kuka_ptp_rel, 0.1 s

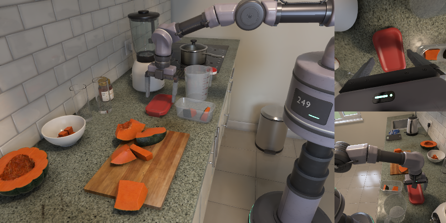R joints 39 82 30 -19 74 75, 558 -420 55, 8 -4 -100, -70 71 -8, 110. Torso joints 299. Camera 961 468 547, -38 -78 -50, -89 45 -3

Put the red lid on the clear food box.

PTP_REL {A1 -0.03, A2 0.09, A3 -0.17, A4 -0.06, A5 0.11, A6 0.00}
